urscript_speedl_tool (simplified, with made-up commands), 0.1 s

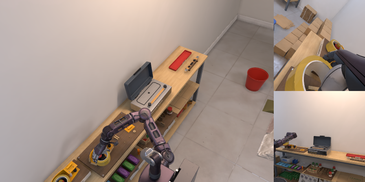R -280 1459 813, 1 100 0, -71 0 -70, 81, tips 14 -22 98, 18 93 101, 4 94 104, -10 91 102, -23 87 86. Base. Camera 2390, -2 72 70, 100 3 0

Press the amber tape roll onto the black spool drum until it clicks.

speedl(in_tool([-0.182, -0.033, 0.045, 0.00, 0.00, 0.00]), a=5)
rq_move(0)
set_thumb([0.011, 0.000, 0.000])
set_index([0.000, 0.000, 0.000])
set_middle([0.000, 0.000, 0.000])
set_ring([0.000, 0.000, 0.000])
set_little([0.000, 0.000, 0.000])
set_base([0.000, 0.000, 0.00])
